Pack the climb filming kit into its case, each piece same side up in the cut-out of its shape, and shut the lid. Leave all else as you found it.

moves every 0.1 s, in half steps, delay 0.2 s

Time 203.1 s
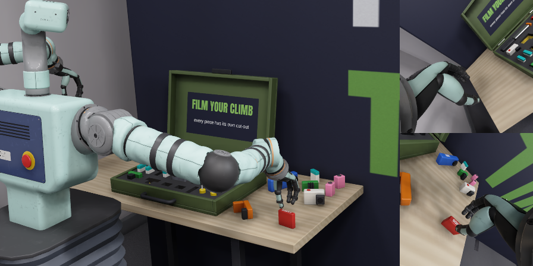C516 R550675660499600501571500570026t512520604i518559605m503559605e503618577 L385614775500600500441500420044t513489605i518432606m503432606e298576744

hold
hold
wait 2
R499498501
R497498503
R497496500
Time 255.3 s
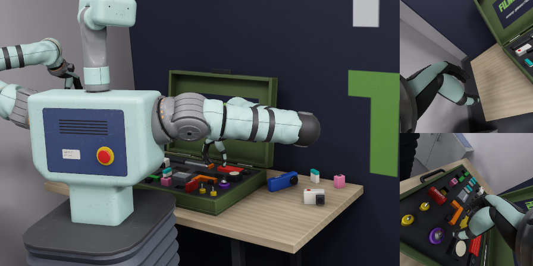C516 R507663720502600500423501563045t513511605i518570605m504566606e562615643 L388614767500600500467500406044t513489605i518432606m503432606e314576711

R596502475500516500500t500502500i500496500m500499500
R598508489500516500500t500505499i500494499m500498500
R595514503500518500500t500499500i500498500m500502500
R591514520500518500500t500499500
R588514534500516500500
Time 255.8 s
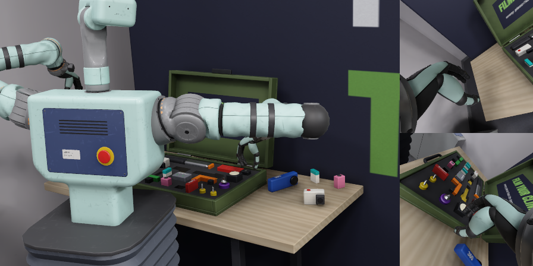C516 R534665715501600500433500575034t513516604i518563605m504563605e563607629 L388614767500600500467500406044t513489605i518432606m503432606e314576711

R576518545500516500500
R561520550500514500500
R544524546501512499500
R529526538500508497500
R517522525500506497500
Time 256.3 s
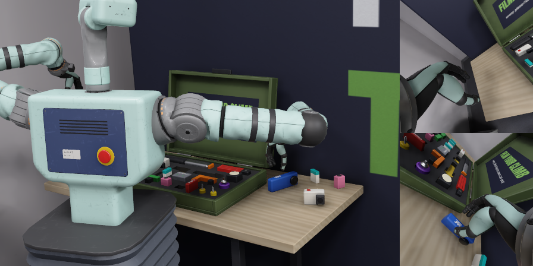C516 R553670726499600500443500582037t513515604i518564605m504564605e563614635 L388614767500600500467500406044t513489605i518432606m503432606e314576711

R508518515
R503510506
R499502501
hold
hold
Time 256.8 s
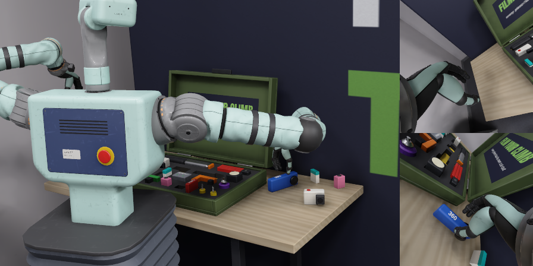C516 R557676731500600500446500584037t513515604i518564605m504565605e561620642 L388614767500600500467500406044t513489605i518432606m503432606e314576711

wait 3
R499510499
R497526500t500503500i500497500m500498500
R497528500500500503500t500505500i500495500m500496500
R499520499i500495500m500496500
R499510499t500504500i500495500m500496500
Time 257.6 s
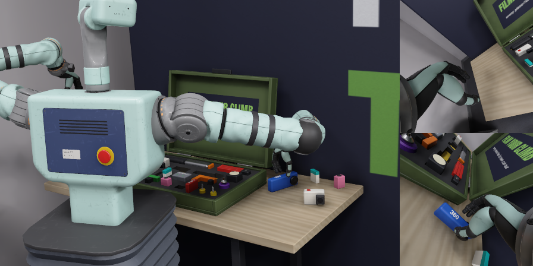C516 R556680731500600500446500584034t513516604i518562605m504564605e560623642 L388614767500600500467500406044t513489605i518432606m503432606e314576711

Rt500504500i500494500m500496500
Ri500494500m500496500
Rt500504500i500499500m500496500
Rt500499500m500496500
Rm500496500
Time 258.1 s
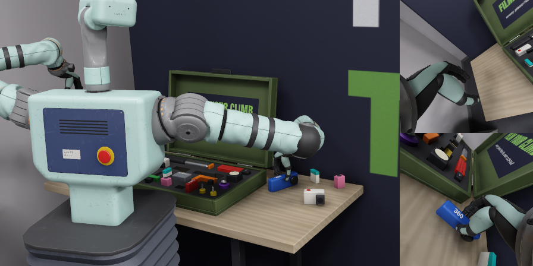C516 R556682731499600500446500584023t513521605i518555606m504557605e560624643 L388614767500600500467500406044t513489605i518432606m503432606e314576711

Rt500505499i500495499m500499500
Rt501515496i499489497m500498499
Rt502523493i499485495m500496498
Rt502524492i499485495m500494497
R499494499m500493497
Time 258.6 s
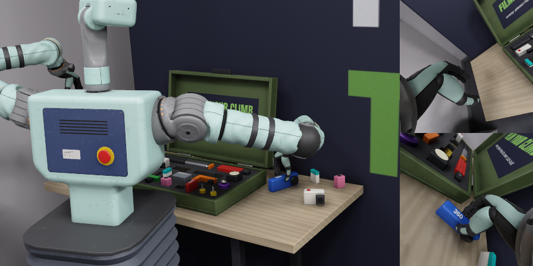C516 R556682731499600500446500584020t513522604i518554605m504555605e560624643 L388614767500600500467500406044t513489605i518432606m503432606e314576711

R499482499i500484494
R497468497501502499500
R492456485501508499500
R489446473503514500500
R481444461504524502500
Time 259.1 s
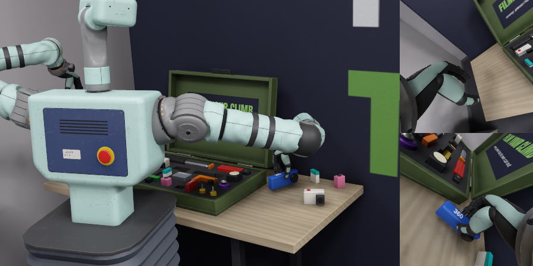C516 R556678731500600501448500585019t512523604i519554605m503555605e561620640 L388614767500600500467500406044t513489605i518432606m503432606e314576711

R471446453506532503500
R464450457507534502500
R461456466506534500500
R454464477504532502500
R450470483506532503500
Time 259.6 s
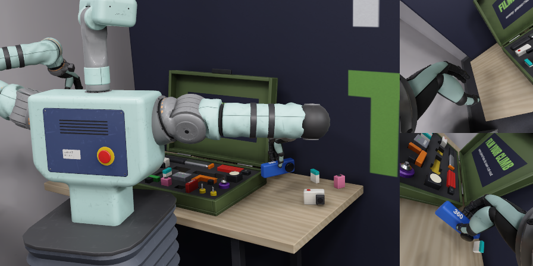C516 R549664721500600506472495596019t512523604i519553605m503555605e563601625 L388614767500600500467500406044t513489605i518432606m503432606e314576711

R445472493507534502500
R441474500506534500500
R437476508506536500500
R435480518507536499500
R431488528507534499500
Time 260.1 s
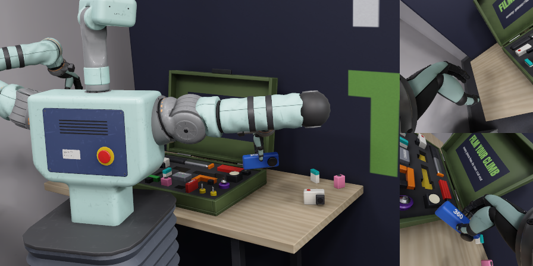C516 R534657718503599510504490599019t512523604i519553605m503555605e563602626 L388614767500600500467500406044t513489605i518432606m503432606e314576711

R426496535507534499500t504523492
R421502544506536497500
R418506550504534496500
R421508553504530496500
R425510552503528497500
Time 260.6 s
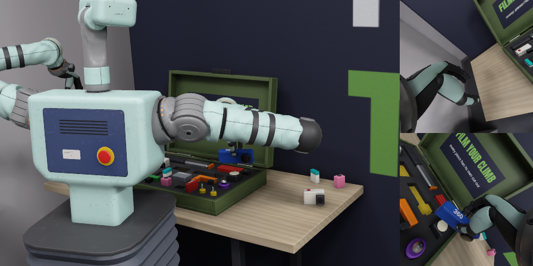C516 R514656729508599515536483592019t513523604i519553605m503555605e556628655 L388614767500600500467500406044t513489605i518432606m503432606e314576711

R436516545503522497500
R452522536503518497500
R466530525503512497500
R479532516501508499500
R491528505
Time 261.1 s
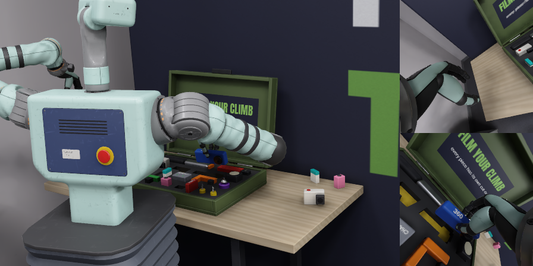C516 R498661741514598515554480582019t513523604i519553605m503555605e540640675 L388614767500600500467500406044t513489605i518432606m503432606e314576711

R499520499
R502510496
hold
hold
hold
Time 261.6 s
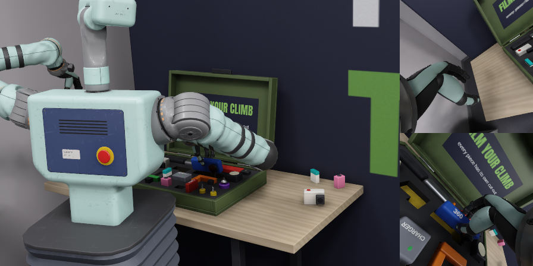C516 R495668744515598515557479580019t513523604i519553605m503555605e536643677 L388614767500600500467500406044t513489605i518432606m503432606e314576711

hold
hold
R503496497
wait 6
R500498497500504500500
R499500499499506499500
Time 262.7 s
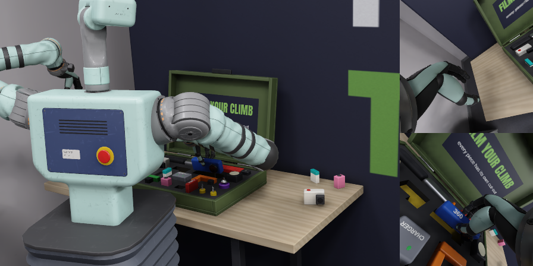C516 R495668744515598515557479580019t513523604i519553605m503555605e537643676 L388614767500600500467500406044t513489605i518432606m503432606e314576711

R499500499
R500502497
R500504497
R500506497
hold
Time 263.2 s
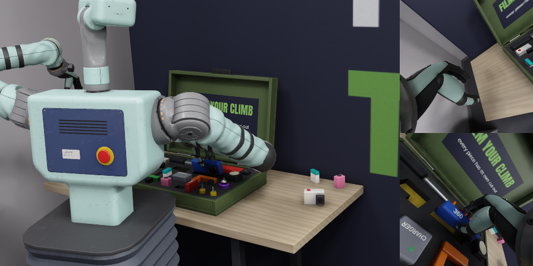C516 R495670744516598514559479578019t513523604i519553605m503555605e535645677 L388614767500600500467500406044t513489605i518432606m503432606e314576711

R499498499501500501500
R499498499503500506500
R502500496504500507500
R500500492504500504500
R499498490500500503500
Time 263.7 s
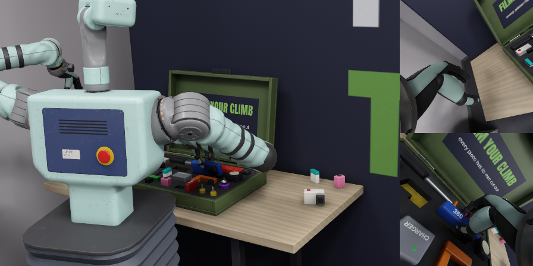C516 R495671744513598516559480578019t513523604i519553605m503555605e536645676 L388614767500600500467500406044t513489605i518432606m503432606e314576711

R504500499488500508500
R508502506477500516500e509482510
R508506509478500517500
R507508507482500513500
R506508503491500508500
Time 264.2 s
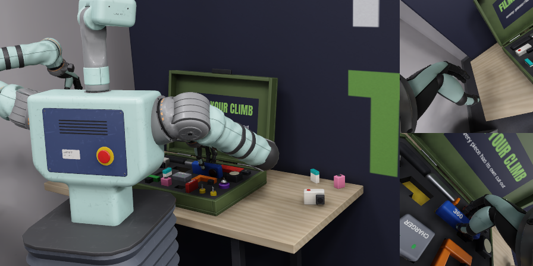C516 R496673744503600503561496579019t513523604i519553605m503555605e537642676 L388614767500600500467500406044t513489605i518432606m503432606e314576711

R501508499
R502504496500500500500
hold
hold
hold
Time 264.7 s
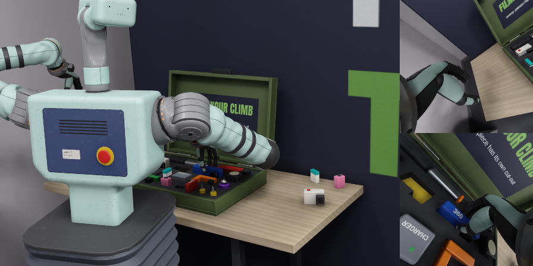C516 R496675744500600499561501580019t513523604i519553605m503555605e537643676 L388614767500600500467500406044t513489605i518432606m503432606e314576711

Rt502512497i498492498m500497499
Rt500499500i500499500m500499500
Ri500501500m500501500
Rt500499500i501501500m500502500
Rt500499500i500502500m500503500
Rt500498500i500503500m500503500
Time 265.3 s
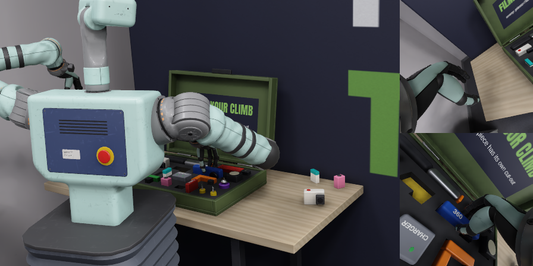C516 R496675744500600499561501580022t513520605i519555606m503556605e537643676 L388614767500600500467500406044t513489605i518432606m503432606e314576711

Rt500496500i500504500
Rt500497500
Rt500499500i500503500m500501500
Ri499501500m500502500
R500482497i499501500
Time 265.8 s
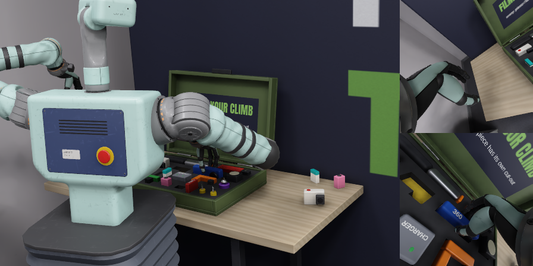C516 R496675745500600499561501579030t513517605i519560606m503559605e537642676 L388614767500600500467500406044t513489605i518432606m503432606e314576711

R500456497
R509446495t500496500i499505500m500505501
R520458490t500494500i500507500m500507501
R539474481500504500500m500506500
R558482469500506500500
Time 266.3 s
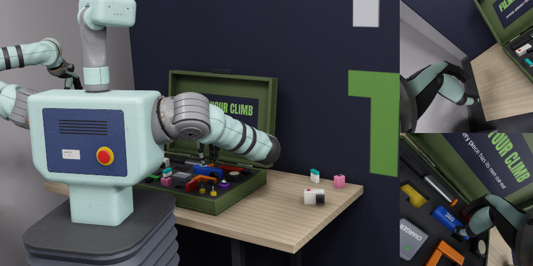C516 R498666744500600499561501580037t513515605i518564606m503564606e539639677 L388614767500600500467500406044t513489605i518432606m503432606e314576711

R575488464500506500500
R588496460500508500500
R594500458500510500500
R595502459500510500500
R597504461500508500500
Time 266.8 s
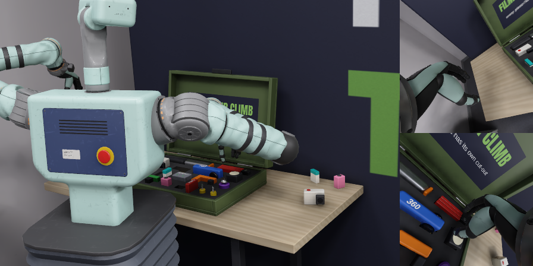C516 R519664734499600499566501575043t513512605i518567606m503567605e552634660 L388614767500600500467500406044t513489605i518432606m503432606e314576711

R597506464499508499500
R596506466500510497500
R598506468501512499500
R598506471500512500500
R599506475501512499500
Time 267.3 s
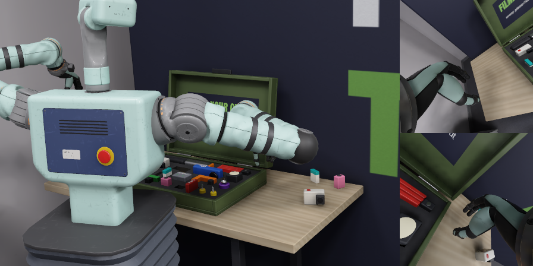C516 R547667725499600499573501569043t513512605i518567606m503567605e560626640 L388614767500600500467500406044t513489605i518432606m503432606e314576711

R600506479501512499500
R601506484501512499500
R600506491501514499500
R599508496499516499500
R595510503499516499500
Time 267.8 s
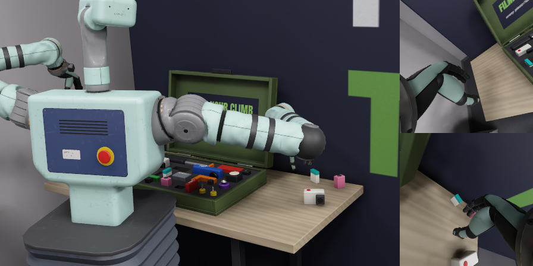C516 R575669720499600500580501560043t513512605i518567606m503568605e561621631 L388614767500600500467500406044t513489605i518432606m503432606e314576711

R587512510501514499500
R574514516501512499500
R558516520500512497500
R537518517500510497500
R519520512
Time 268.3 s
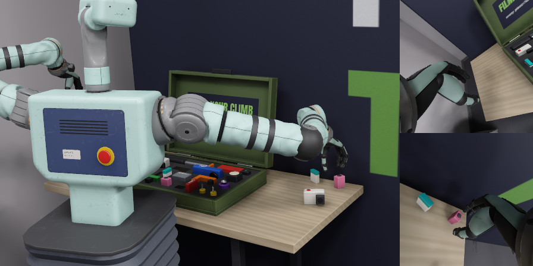C516 R598673724499600500588501548043t513512605i518567606m503568605e560624639 L388614767500600500467500406044t513489605i518432606m503432606e314576711

R508514506501502499500
R501502501
hold
hold
hold
hold
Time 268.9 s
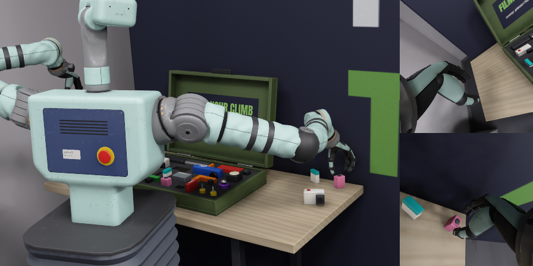C516 R602677725500600500589500546043t513512605i518567606m503568605e559627643 L388614767500600500467500406044t513489605i518432606m503432606e314576711

hold
R497496500
hold
hold
hold
R499498499
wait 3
R497508500500498500500
R497520500500496500500t500505500i500497500m500497500
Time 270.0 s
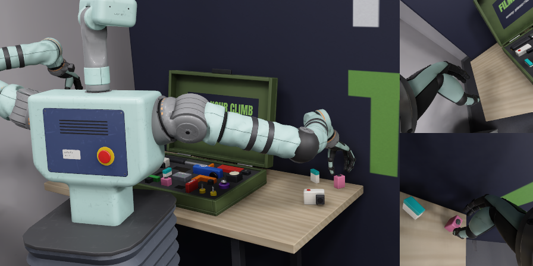C516 R601677726500600500589500546043t513512605i518567606m503568605e559627643 L388614767500600500467500406044t513489605i518432606m503432606e314576711

R497524500t500507500i500495500m500495500
R497522497i500495500m500495500
R497512497t500505500i500494500m500495500
Rt500505500i500494500m500495500
Rt500505500i500494500m500495500
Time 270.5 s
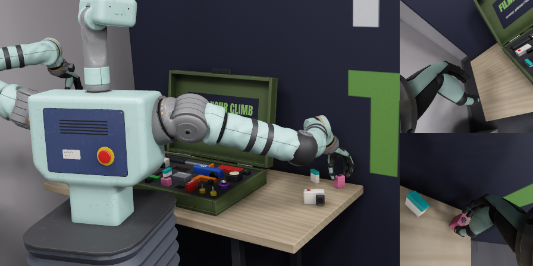C516 R601683726500600500588500548032t513518605i518563606m503563605e558629643 L388614767500600500467500406044t513489605i518432606m503432606e314576711

Rt500500499i500499500m500495500
Rt500505499i499496499m500499500
Rt500511497i499494498m500499499
Rt501516496i499491497m500498498
Rm500496498
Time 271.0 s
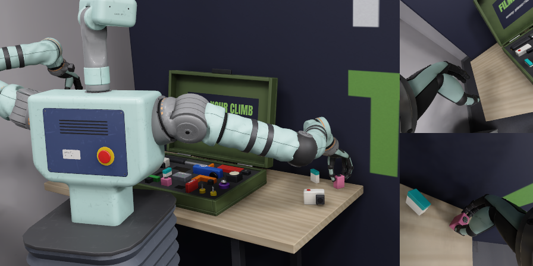C516 R601683726500600500588500548027t513519605i518558606m503559606e558630643 L388614767500600500467500406044t513489605i518432606m503432606e314576711

Ri500490498
hold
R499494499
R499484499
R497472497500498500500
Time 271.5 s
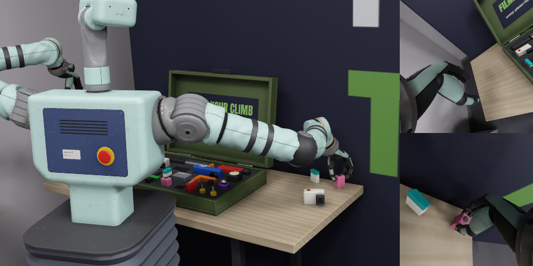C516 R601683726500600500588500548025t513521604i518558606m503559605e558629643 L388614767500600500467500406044t513489605i518432606m503432606e314576711

R485464492500494500500
R469460487500486500500
R451462479500476503500
R436466474501470504500
R426472472503466506500
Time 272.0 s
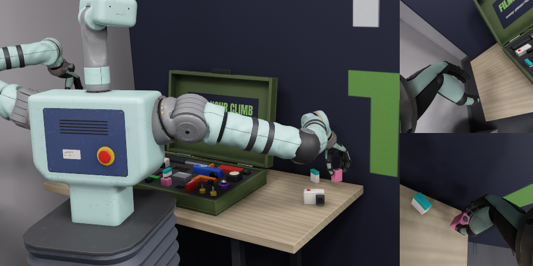C516 R596675724500600500584500555025t513521604i518558606m503559605e560624636 L388614767500600500467500406044t513489605i518432606m503432606e314576711

R422476474501464507500
R422478476500464506500
R422480479500464506500
R422480482500462506500
R422480482500462506500
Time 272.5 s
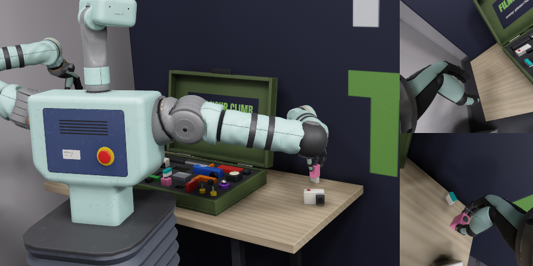C516 R576669717496600500562503579025t513521604i518558606m503559605e562615624 L388614767500600500467500406044t513489605i518432606m503432606e314576711

R420480483500464506500
R420480486500464506500
R420480489498464507500
R421482490497464506500
R420482492497462506500
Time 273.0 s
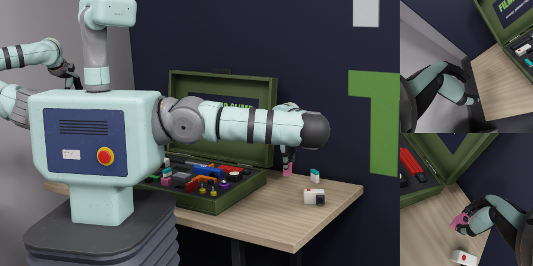C516 R554664713492600497531505595025t513521604i518558606m503559605e562608619 L388614767500600500467500406044t513489605i518432606m503432606e314576711

R420480495497462506500
R419480497498464504500
R418480499498464504500
R418480502497464506500
R419480503497462506500
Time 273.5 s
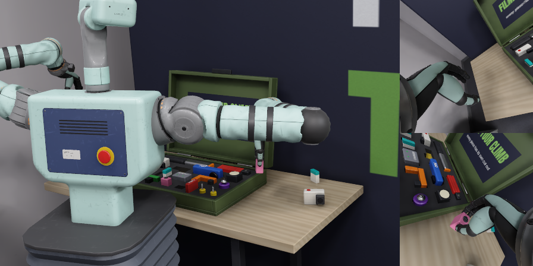C516 R534660711491599492500508600025t513521604i518558606m503559605e562608622 L388614767500600500467500406044t513489605i518432606m503432606e314576711

R419484506497462506500
R418490507496464504500
R417494510497464503500
R417496510497464503500
R417496513496464504500e481542580
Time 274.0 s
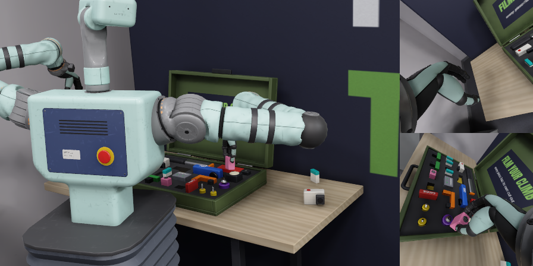C516 R509657713492598485462511592025t513521604i518558606m503559605e562617639 L388614767500600500467500406044t513489605i518432606m503432606e314576711

R417498516497466503500
R417502516497466503500
R418504517496466501500
R428512516496468501500
R440522514499474501500
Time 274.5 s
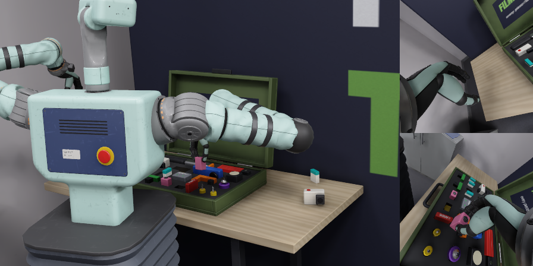C516 R486657717496598479433513573025t513521604i518558606m503559605e555626662 L388614767500600500467500406044t513489605i518432606m503432606e314576711

R456538511499482501500
R470548506499488501500e468546515
R486538502501494501500
R496522498
R500508497500500500500
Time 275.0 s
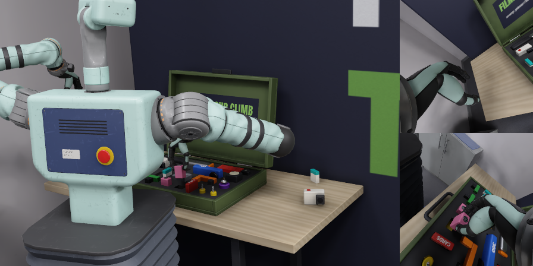C516 R473667721500597475420515558025t513521604i518558606m503559605e546635671 L388614767500600500467500406044t513489605i518432606m503432606e314576711

hold
hold
hold
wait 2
R503498497
hold
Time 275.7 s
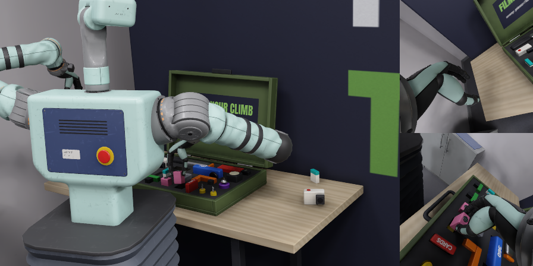C516 R473669721500597476419515557025t513521604i518558606m503559605e546636671 L388614767500600500467500406044t513489605i518432606m503432606e314576711

R502498496
hold
hold
hold
hold
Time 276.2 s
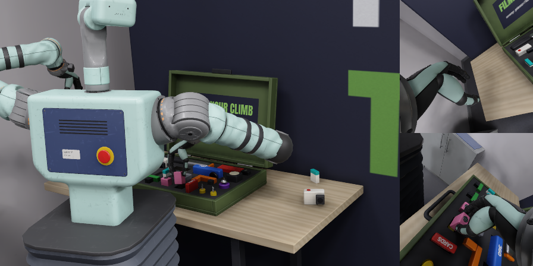C516 R474670721500597476420515557025t513521604i518558606m503559605e546636670 L388614767500600500467500406044t513489605i518432606m503432606e314576711

hold
R501500499501502501500
R501504499501502504500
R501508499501502504500
R500508497
R500504500
R499500501503500500500
R500502494513500499500
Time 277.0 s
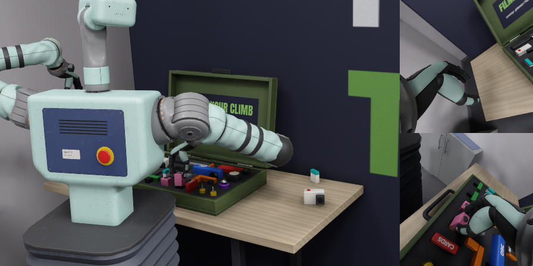C516 R474672721498597476420512559025t513521604i518558606m503559605e546638669 L388614767500600500467500406044t513489605i518432606m503432606e314576711

R501506486524500500500
R501512483528500501500
R502514485527500500500
R501512489518500499500
R500508494510500499500
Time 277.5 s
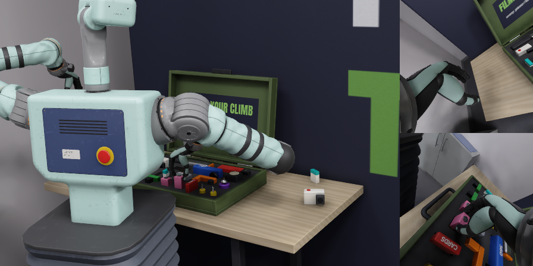C516 R473674719497600494420502560025t513521604i518558606m503559605e546644659 L388614767500600500467500406044t513489605i518432606m503432606e314576711

R500504497
R500500497501500501500
hold
hold
Rt502510498i500492498m500497499
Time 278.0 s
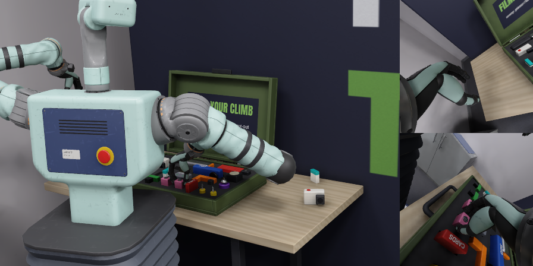C516 R474676719497600501420497560025t513521604i518558606m503559605e546646656 L388614767500600500467500406044t513489605i518432606m503432606e314576711

Rt501503500i500497500m500499500
Rt500499500i500501500m500501500
Ri500501500m500502500
Rt500499500i500502500m500502500
Rt500498500i500502500m500503500
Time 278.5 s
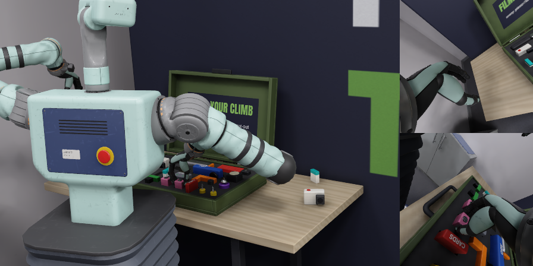C516 R474676719497600501420497560029t513519605i518560606m503560605e546646656 L388614767500600500467500406044t513489605i518432606m503432606e314576711

Rt500497500i500503500
Ri500504500
Rt500498500i500503500
Ri500501499
R500492497
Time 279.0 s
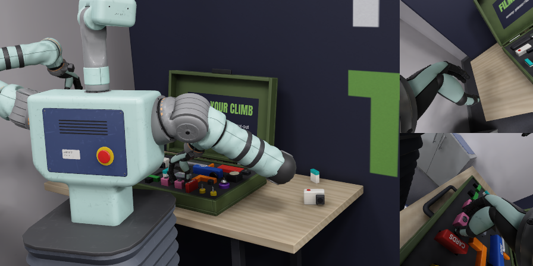C516 R474676719497600501420497560035t513516605i518564606m503563605e546646656 L388614767500600500467500406044t513489605i518432606m503432606e314576711

R500464497
R501436499t500498500i500501500m501502500e513468523
R516442497500504500500e518468511
R533462492500510500500e523472487
R556476484500518500500e532472458
